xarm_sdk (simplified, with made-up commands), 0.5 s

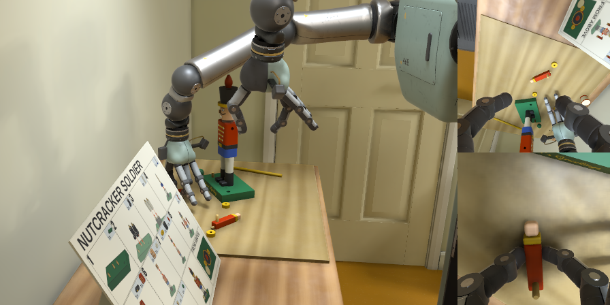R 683 -149 31, 0 -1 -100, -60 80 0, 13, tips 0 -17 145, 23 97 134, 0 14 147, -23 97 134. L 520 178 303, 3 -25 -97, 100 7 1, 47, tips 0 33 145, 23 -103 129, 0 -31 146, -23 -103 129. Base. Camera 668 1180 590, -8 -94 -32, -100 8 2
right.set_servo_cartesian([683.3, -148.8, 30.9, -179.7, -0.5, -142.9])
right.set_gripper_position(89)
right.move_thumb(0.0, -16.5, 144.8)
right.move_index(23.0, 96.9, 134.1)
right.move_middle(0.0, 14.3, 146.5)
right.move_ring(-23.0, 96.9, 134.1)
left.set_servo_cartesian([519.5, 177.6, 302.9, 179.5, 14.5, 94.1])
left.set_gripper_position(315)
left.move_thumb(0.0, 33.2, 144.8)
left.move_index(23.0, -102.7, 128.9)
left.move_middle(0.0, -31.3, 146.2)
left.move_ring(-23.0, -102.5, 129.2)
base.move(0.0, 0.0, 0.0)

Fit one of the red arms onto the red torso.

right.set_servo_cartesian([682.1, -148.5, 123.9, -179.8, -0.3, -134.7])
right.set_gripper_position(4)
right.move_thumb(0.0, -3.5, 139.8)
right.move_index(23.0, 90.1, 139.4)
right.move_middle(0.0, -4.0, 137.8)
right.move_ring(-23.0, 90.1, 139.4)
left.set_servo_cartesian([518.8, 177.5, 303.4, 179.5, 14.5, 94.0])
left.set_gripper_position(224)
left.move_thumb(0.0, 28.7, 144.9)
left.move_index(23.0, -101.7, 128.9)
left.move_middle(0.0, -28.2, 147.2)
left.move_ring(-23.0, -102.5, 128.2)
base.move(0.1, 0.1, 0.0)
